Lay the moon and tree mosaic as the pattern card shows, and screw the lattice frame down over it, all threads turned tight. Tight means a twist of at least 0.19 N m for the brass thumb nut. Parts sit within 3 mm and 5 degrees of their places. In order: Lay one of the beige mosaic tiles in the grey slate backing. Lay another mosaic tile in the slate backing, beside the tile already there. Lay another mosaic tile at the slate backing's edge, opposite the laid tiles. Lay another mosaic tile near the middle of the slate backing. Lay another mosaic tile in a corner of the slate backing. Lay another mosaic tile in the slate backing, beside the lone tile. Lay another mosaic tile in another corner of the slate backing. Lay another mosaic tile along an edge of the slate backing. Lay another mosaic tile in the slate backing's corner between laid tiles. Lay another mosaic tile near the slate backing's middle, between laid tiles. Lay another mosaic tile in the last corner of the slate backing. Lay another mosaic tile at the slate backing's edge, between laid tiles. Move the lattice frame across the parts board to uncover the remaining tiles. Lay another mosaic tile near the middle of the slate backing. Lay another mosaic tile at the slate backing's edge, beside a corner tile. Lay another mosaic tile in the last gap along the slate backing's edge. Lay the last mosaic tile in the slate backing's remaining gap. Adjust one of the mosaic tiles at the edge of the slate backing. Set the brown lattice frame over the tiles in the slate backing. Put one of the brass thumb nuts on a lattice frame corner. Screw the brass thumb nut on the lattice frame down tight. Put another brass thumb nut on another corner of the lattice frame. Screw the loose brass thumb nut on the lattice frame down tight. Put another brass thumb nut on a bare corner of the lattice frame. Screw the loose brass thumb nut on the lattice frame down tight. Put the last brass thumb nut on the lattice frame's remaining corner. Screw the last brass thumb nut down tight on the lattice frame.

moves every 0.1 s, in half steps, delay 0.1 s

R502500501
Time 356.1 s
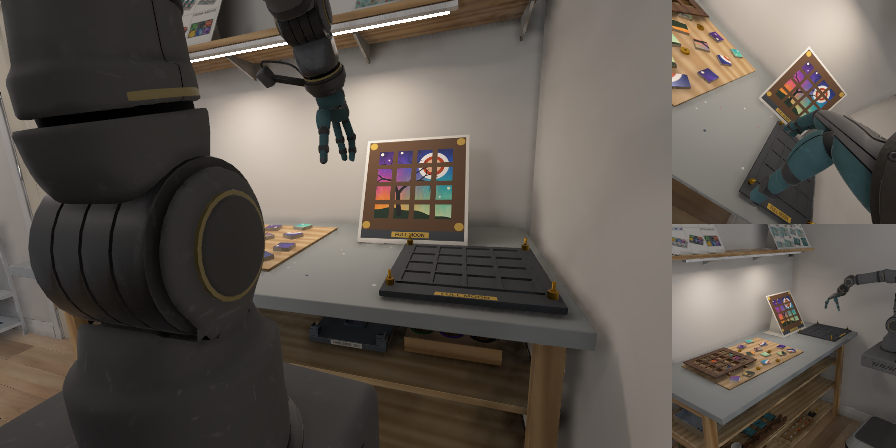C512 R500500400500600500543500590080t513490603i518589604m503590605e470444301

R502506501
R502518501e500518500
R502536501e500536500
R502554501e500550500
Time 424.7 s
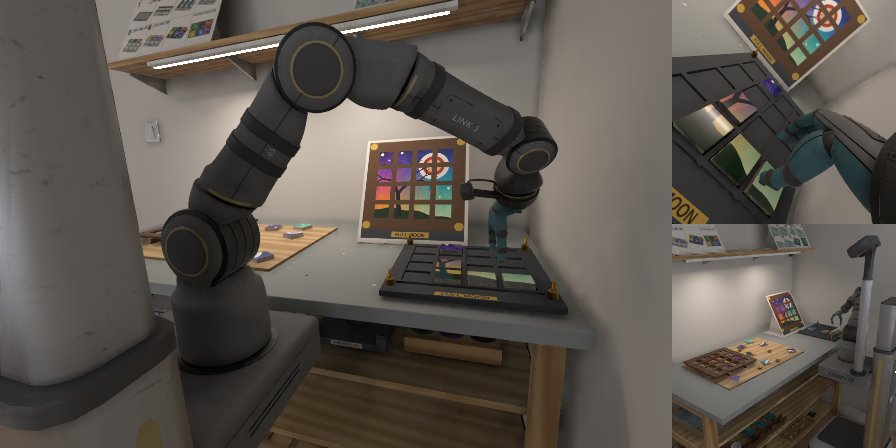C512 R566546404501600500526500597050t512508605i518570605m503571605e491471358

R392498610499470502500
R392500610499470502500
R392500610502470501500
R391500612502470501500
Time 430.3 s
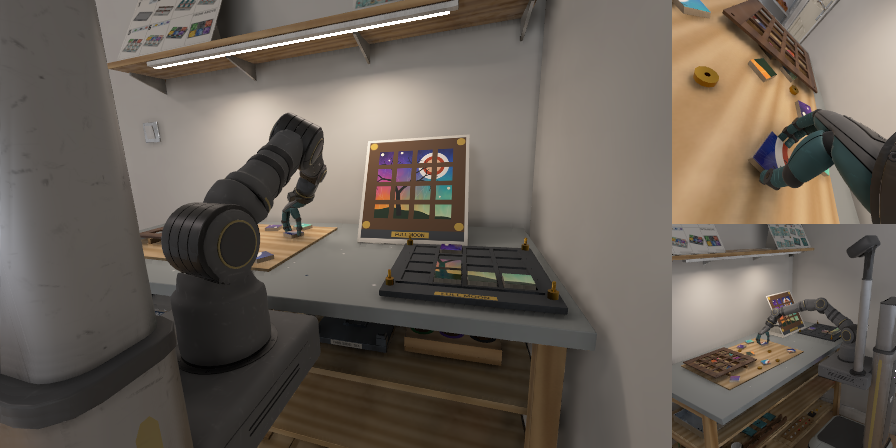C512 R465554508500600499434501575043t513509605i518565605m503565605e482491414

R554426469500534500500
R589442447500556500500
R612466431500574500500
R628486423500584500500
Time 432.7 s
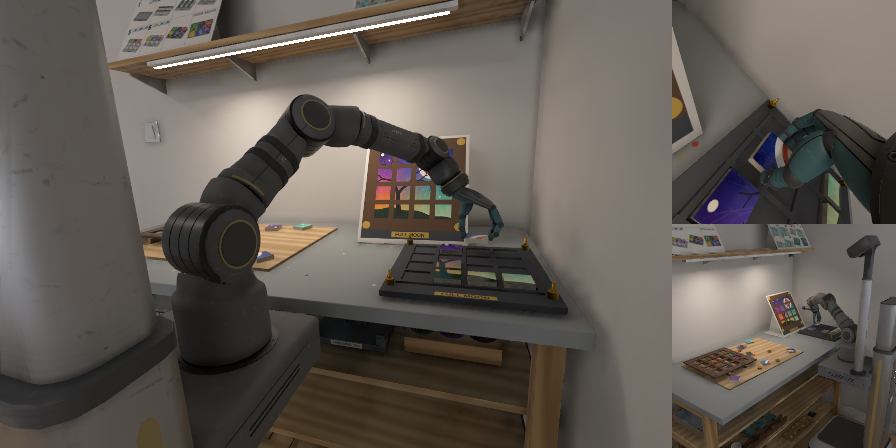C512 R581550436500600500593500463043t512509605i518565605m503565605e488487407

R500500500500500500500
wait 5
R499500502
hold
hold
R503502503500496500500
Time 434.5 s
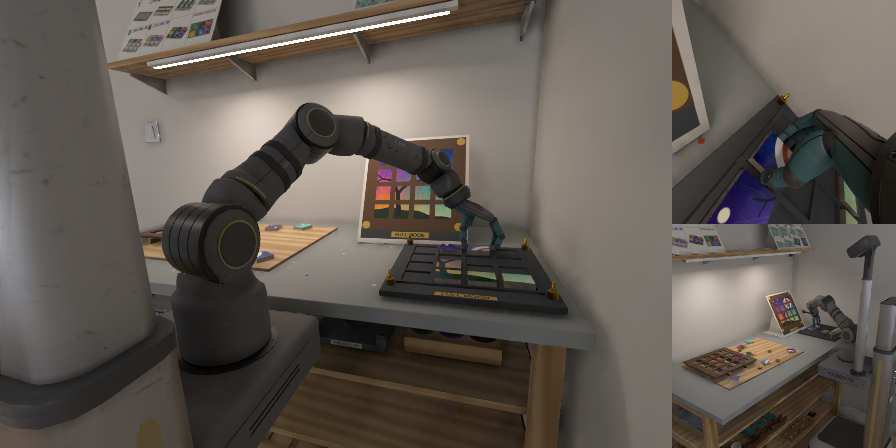C512 R582557437500600500594500466043t512509605i518565605m503564605e489489408

hold
Rt501507500i499496500m500497500
Rt500501500i500500501m500500501
Rt500499500i500501500m500501500
Rt500499500i500502500m500502500
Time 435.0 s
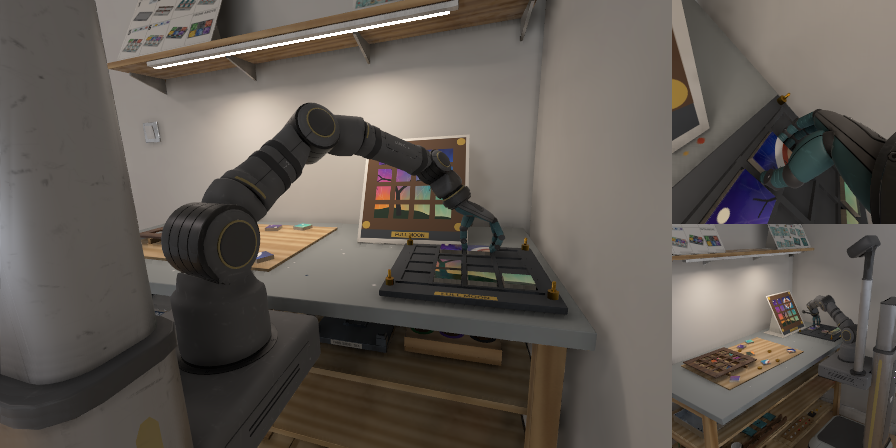C512 R582557437500600500594500466045t512507605i518565606m503565606e489489408

Rt500498500i500502500m500503500
Ri500502500m500503500
Rt500498500i500502500
Rt500497500m500502500
R499500502i500502500
R499496502i500502499
R499484502t500497500m500501500
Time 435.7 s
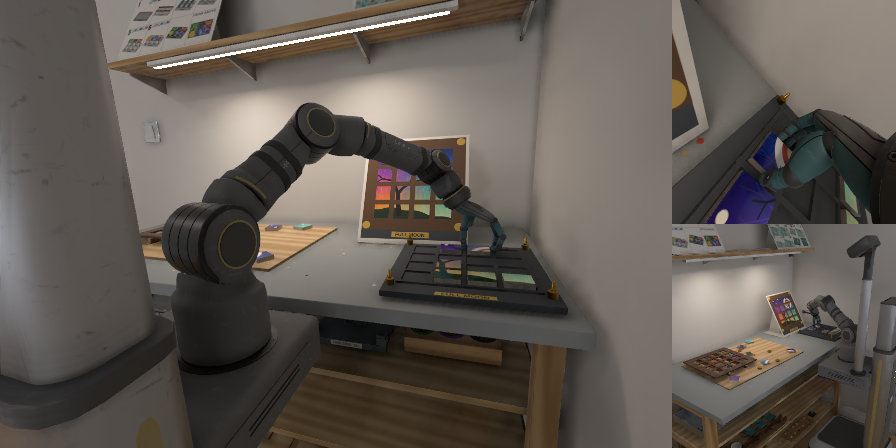C512 R582557437500600500594500466049t512507605i518569605m503568605e489489408

R500462500t500496500i500500499
R500444500t500496499i500499500m500499500
R500436500t500499500i500501501m500501500
R500446500t500503500
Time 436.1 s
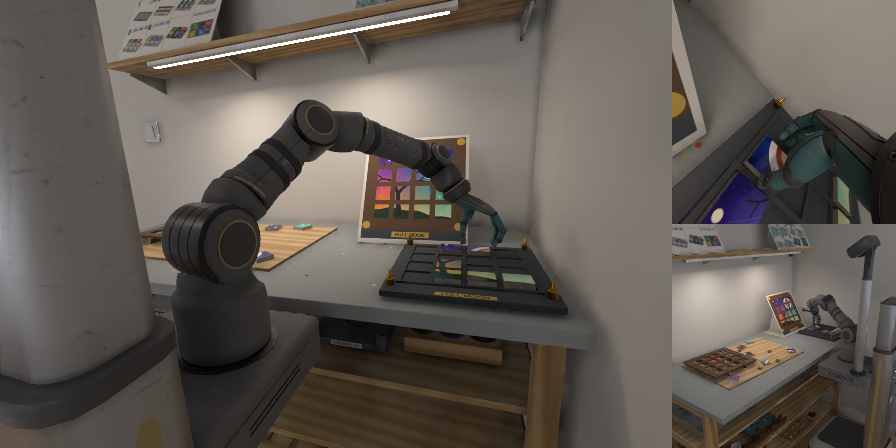C512 R582550437500600500594500466053t512503604i518568605m503569605e489487406

Rt500505500m500502500
R500488500
hold
hold
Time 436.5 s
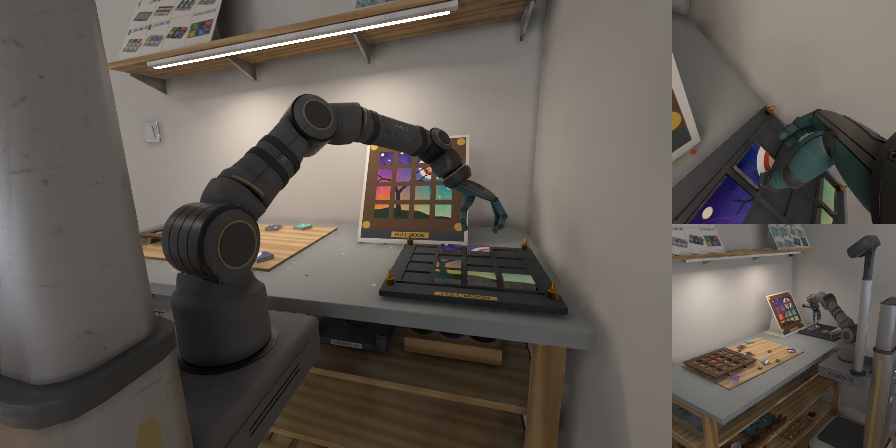C512 R582545437500600500594500466050t512508604i518570606m503570605e489486406

hold
B500502500
B501510500
B501521500
B502533500
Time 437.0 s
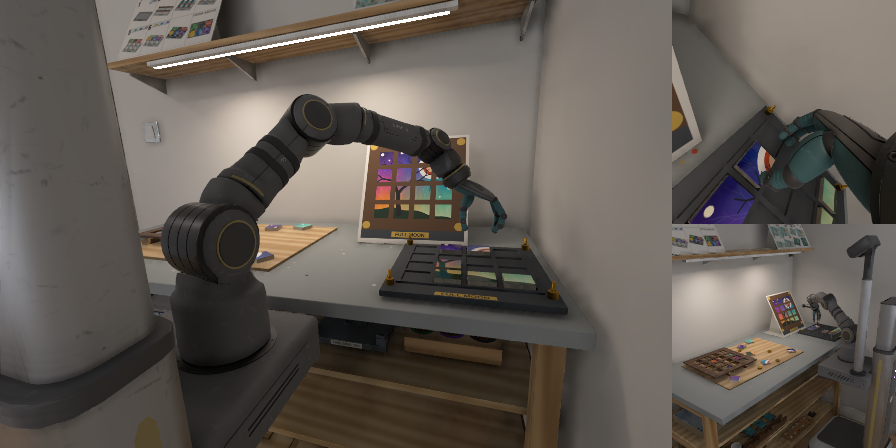C512 R579545439500600500594500466050t512508604i518570606m503570605e485486407

B503543500
B504551500
B504559500
R498498499 B504565500
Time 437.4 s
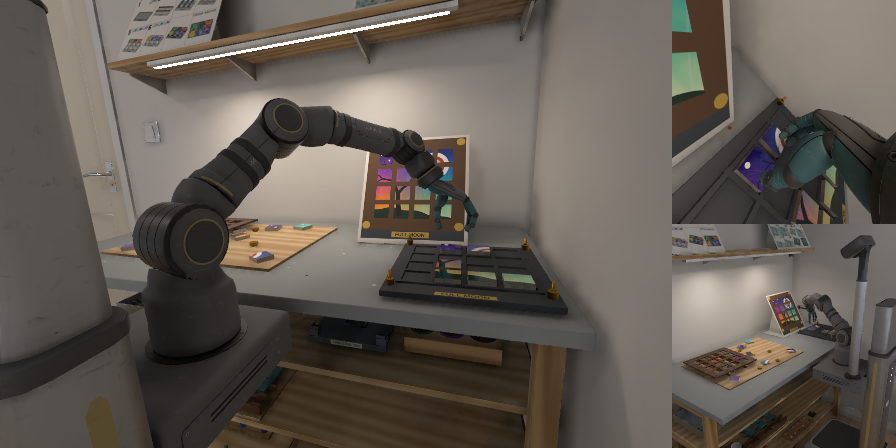C512 R563545446500600500594500466050t512508604i518570606m503570605e467486416

B504569500
B504570500
B504570500
B505568500
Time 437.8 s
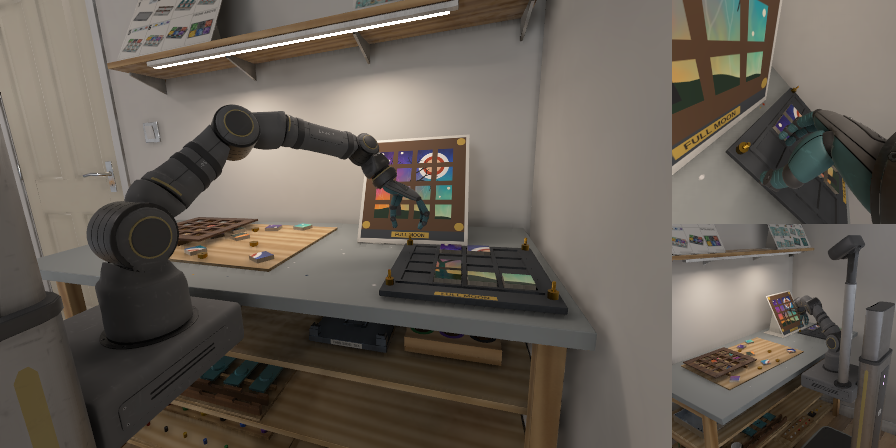C512 R537545458500600500594500466050t512508604i518570606m503570605e441486428

B504564500
B504557500
B503550500
B503541500
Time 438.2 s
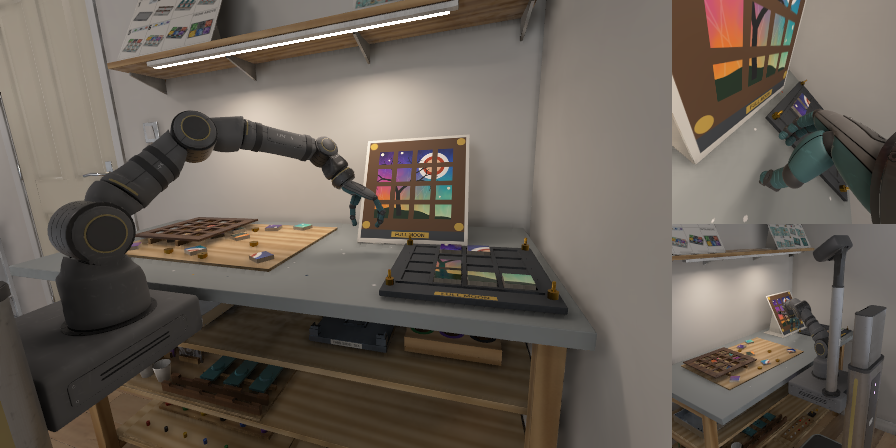C512 R514545469500600500594500466050t512508604i518570606m503570605e419486439

B502530500
B501518500
hold
hold
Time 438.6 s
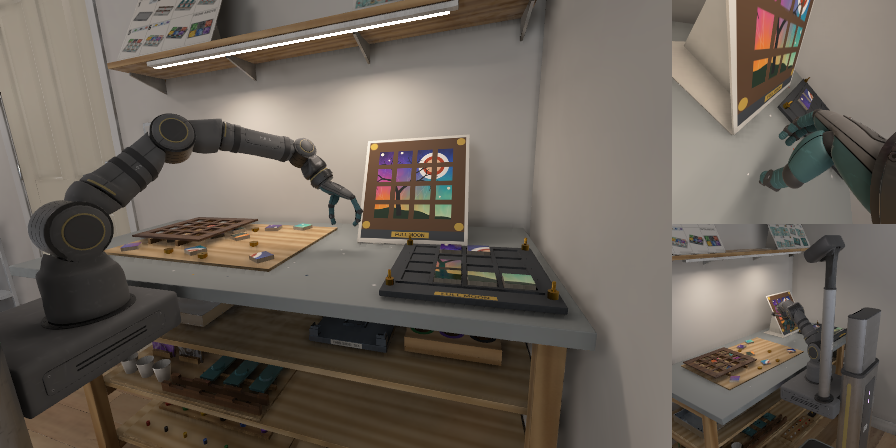C512 R504545474500600500594500466050t512508604i518570606m503570605e411486442

hold
hold
R497498503
R478500521502498499500
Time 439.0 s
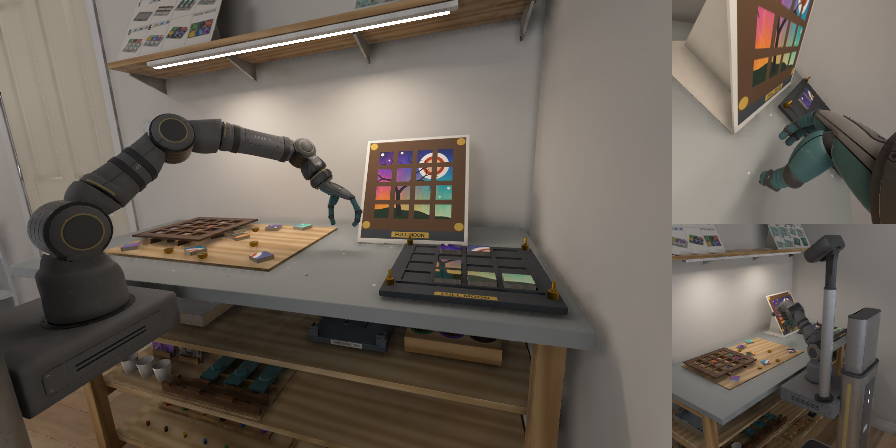C512 R505545474500600500594500466050t512508604i518570606m503570605e411486442

R455500546505498497500
R423498579509496496500
R402500602511494497500
R388500615513492497500
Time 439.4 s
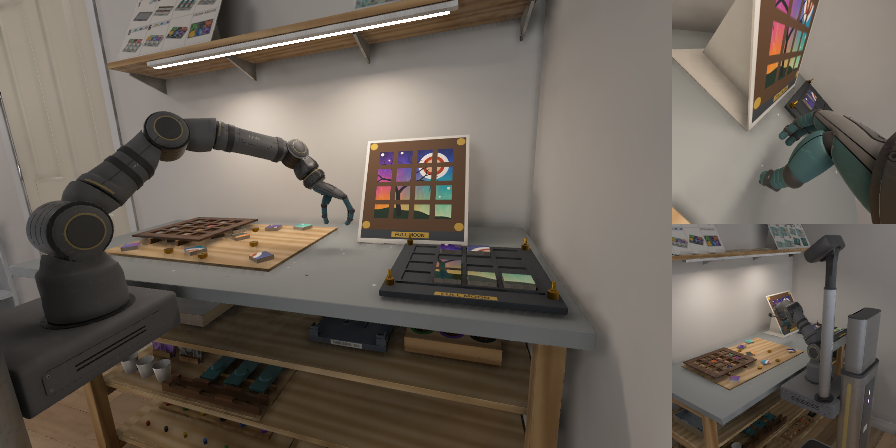C512 R496545483502600504595500467050t512508604i518570606m503570605e404483445

R385500618513492497500
R385500618516494496500
R385500618516494496500
R383500618516492496500
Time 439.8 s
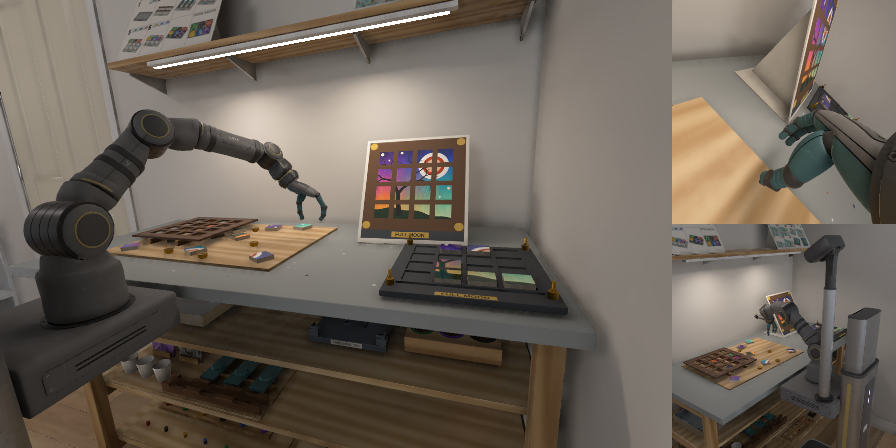C512 R474545507504599514596500472050t512508604i518570606m503570605e393483449

R383500618513492497500
R385506618513492497500
R388514615513492497500
R406528597513494497500
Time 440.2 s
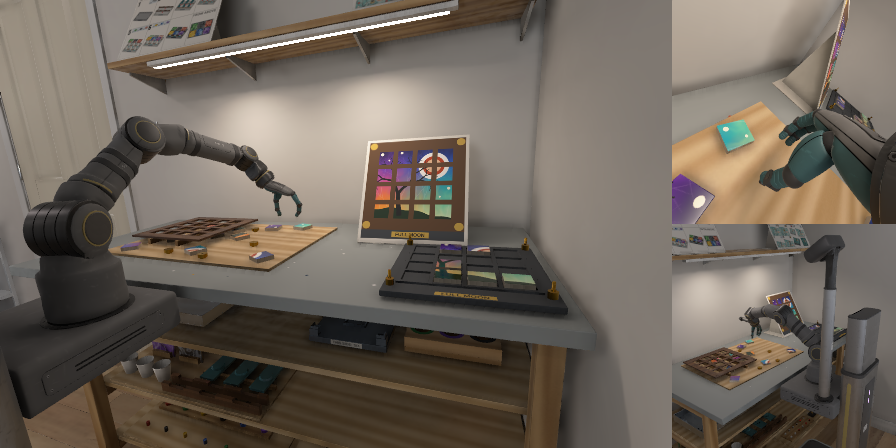C512 R456545526506598521597500476050t512508604i518570606m503570605e386488455

R426536573511496499500
R459528543
R482514520
hold
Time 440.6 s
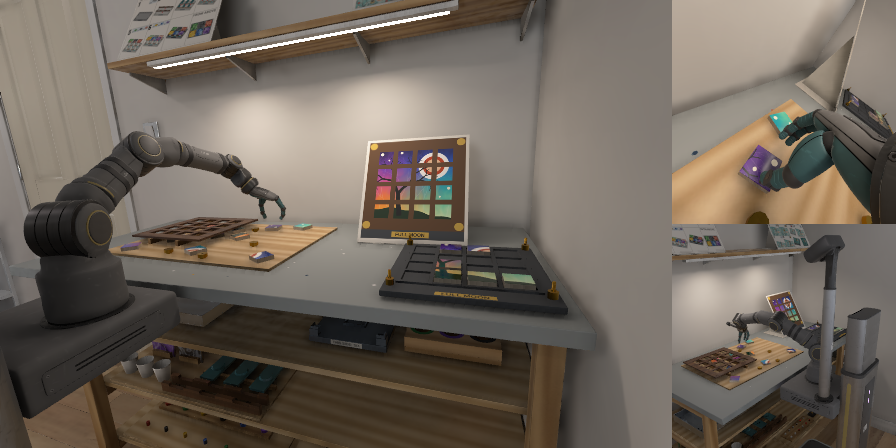C512 R444551539506596526598500478050t512508604i518570606m503570605e383494459

hold
hold
R502516499502498501500t500497500i500503500m500503500
R502534499t500496500i500505500m500504500
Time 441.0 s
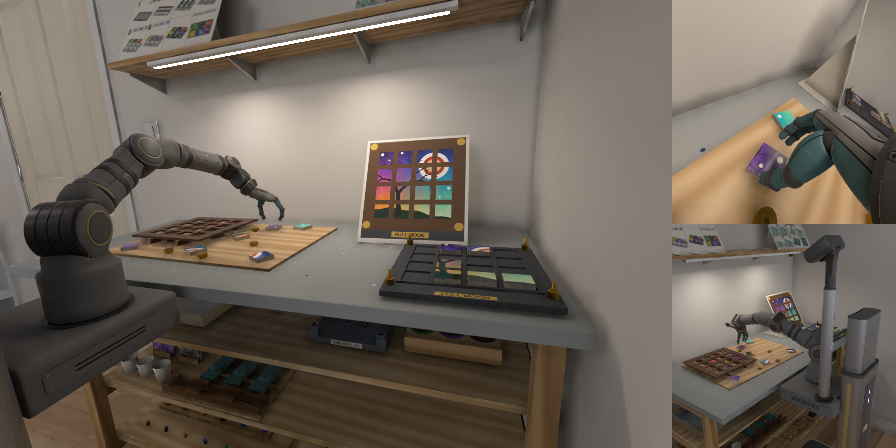C512 R444551539506596527598500479051t512507604i518571606m503571605e383494459

R502544499
R501540498
R501526498
hold
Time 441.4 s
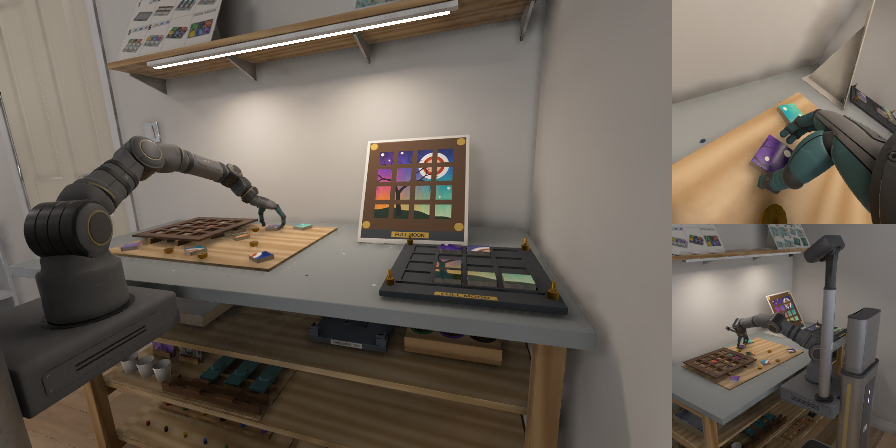C512 R444558539506596527598500479057t512504604i518575606m503574605e382496460

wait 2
Rt500503500i500499500m500497500
Rt500505500i500497500m500495500
Rm500495500
Rt500505500i500497500m500495500
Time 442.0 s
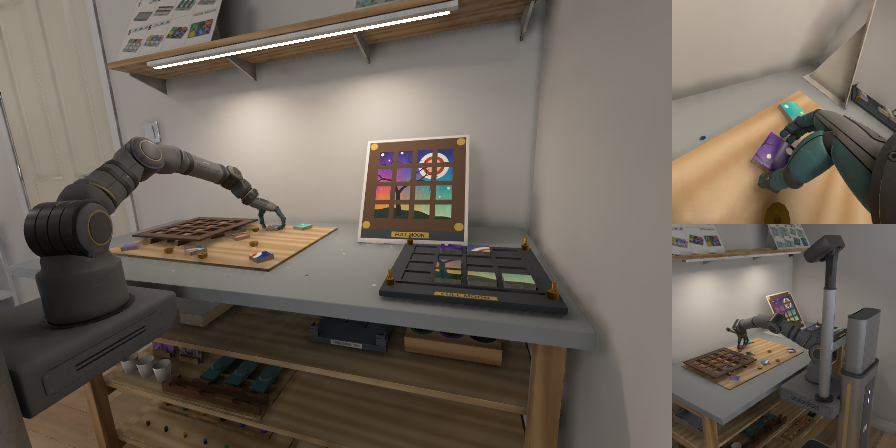C512 R444559539506596527598500479052t512507604i518573606m503571605e382496460

Rt500504500i500497500m500495500
Rt500504500i500496500m500495500
Rt500499500i500496500m501500500
Ri500496500m500501500
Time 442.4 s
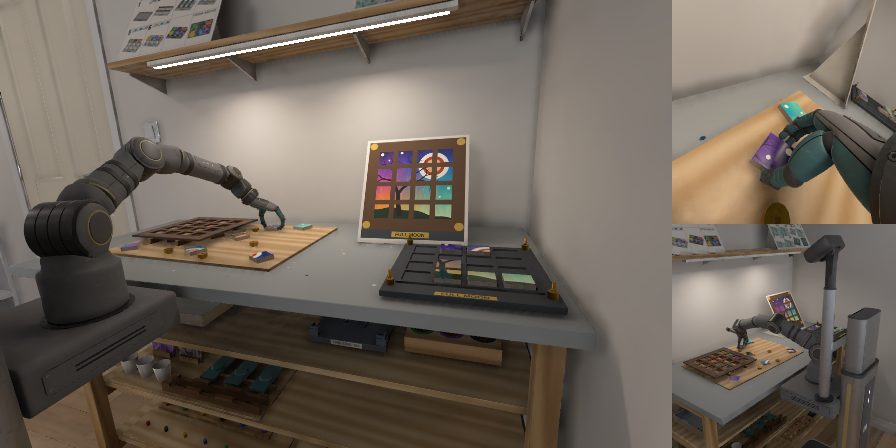C512 R444559539506596527598500479046t512510605i518569606m503567606e382496460

Ri500495500
Rt500503500i500499500m500498500
Rt501508499i500497499m500496499
Rt501513499i500495499m500495499
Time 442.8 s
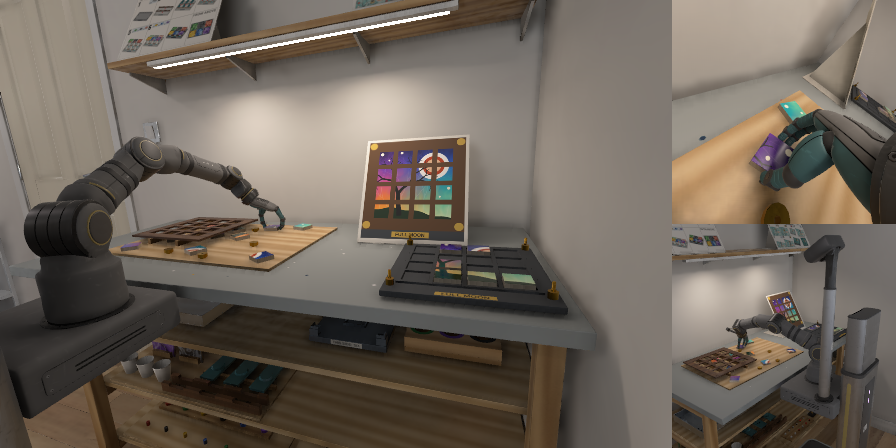C512 R444559539506596527598500479045t512509604i518567606m503567606e382496460

R502496499t501513499i500493499
R502476499t501514499i500492499m500494499
R505452503500498500500
R524430519500484500500i499491499
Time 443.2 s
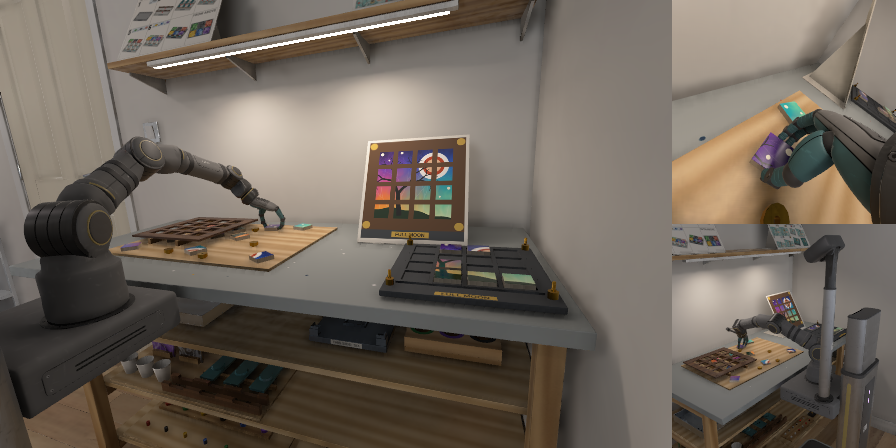C512 R444557539506596527598500479043t513511605i518567605m503567605e382495460

R546426537500466500500
R572446555500434500500
R581470561500404500500
R569488545502384501500
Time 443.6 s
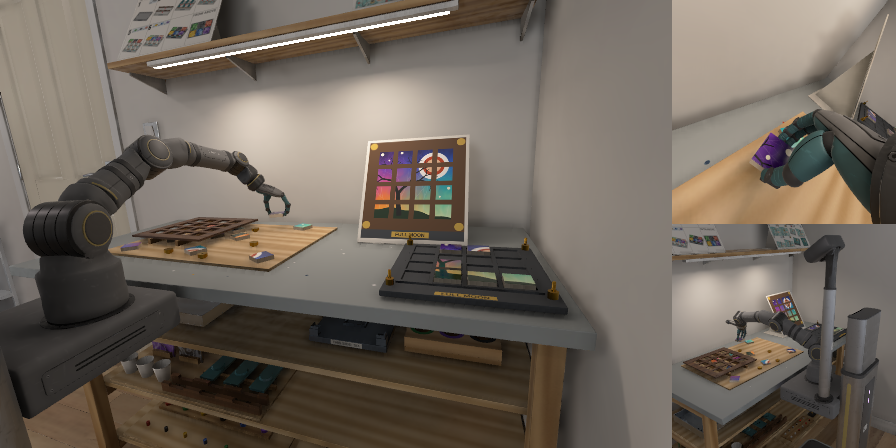C512 R453546547496596526599501513043t513510605i517566605m503566605e395497458

R540494521502376501500
R507494489504372501500
R480494468504372501500
R462494442504370501500
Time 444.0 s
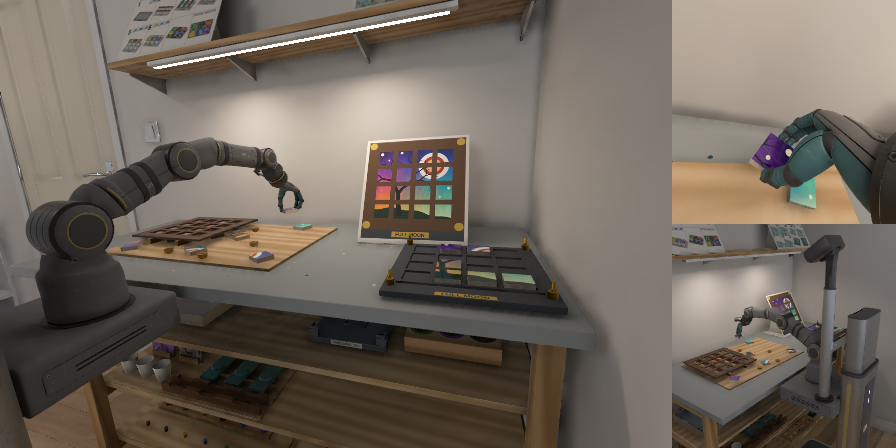C512 R457546548480596518570502571043t513510605i517566605m503566605e412498451

R448494424504370501500
R442496401503370503500t500513498i500492499
R442496385501370502500
R446498370501372502500
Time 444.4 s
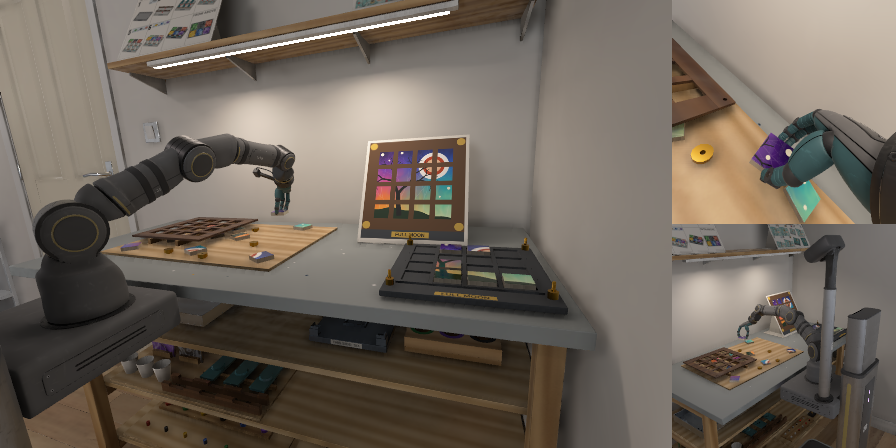C512 R448545534473596500500500600043t513510605i517566605m503566605e422497441

R452498361499374502500
R465500352497376503500
R475498355497382503500
R489500373497400503500
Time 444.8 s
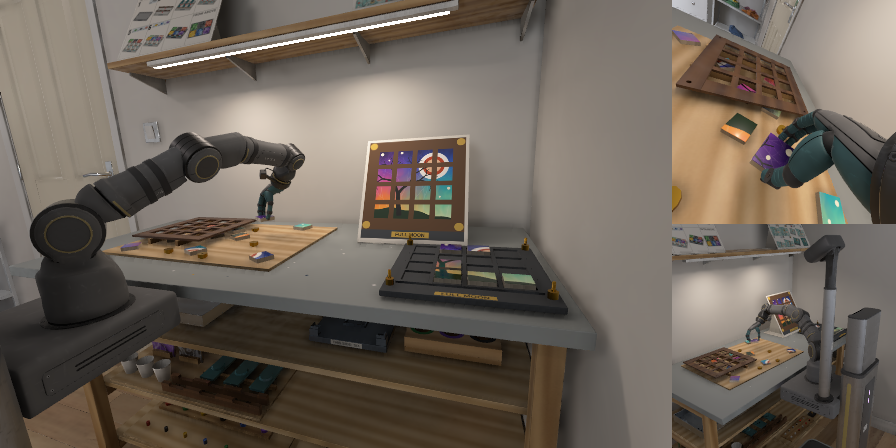C512 R441545509481597482432500573043t512510604i517566605m503566605e426496436

R495498401498424501500
R497500441498454501500
R497500472
R498500493498492501500
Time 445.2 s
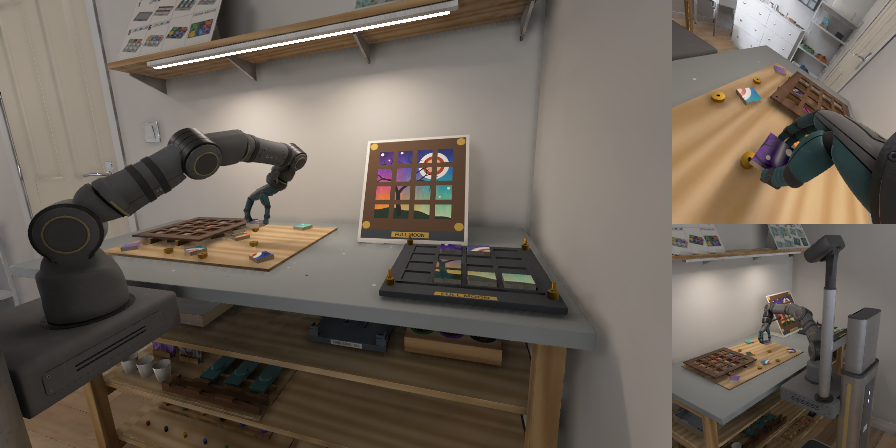C512 R441545493490596476408500539043t512510604i517566605m503566605e426494434

hold
R498500499
hold
hold
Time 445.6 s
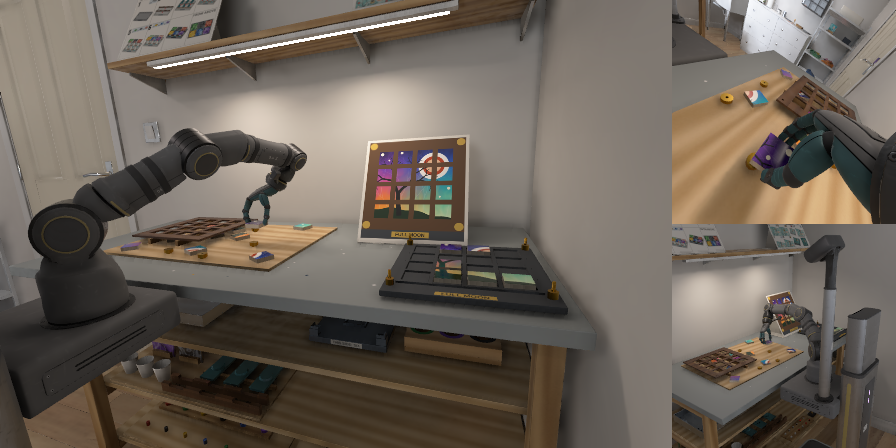C512 R440545493490596475407500537043t512510604i517566605m503566605e426495434

hold
B500496500
B500488500
B500479500
B500470500
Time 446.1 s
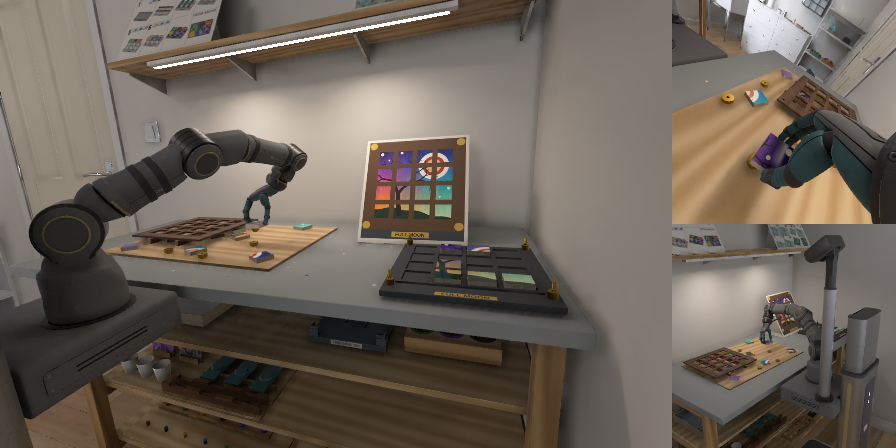C512 R443545492490596474407500537043t512510604i517566605m503566605e430495432

Rt499514498 B500462500
B500454500
B501447500
B501441500
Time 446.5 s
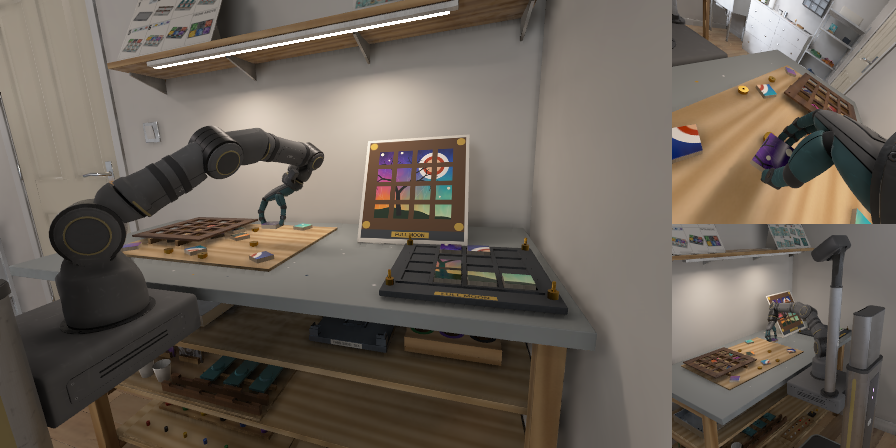C512 R461545485490596474407500537043t511511604i517566605m503567605e447495426

B500436500
B500432500
B500429500
B501426500
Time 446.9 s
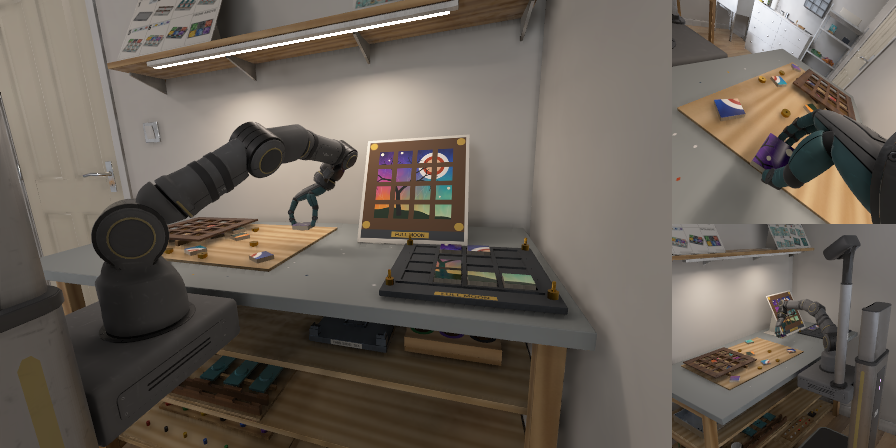C512 R483545476490596474407500537043t511511604i517566605m503567605e472495416

Rt502513498 B501425500
B500426500
B500427500
B500429500
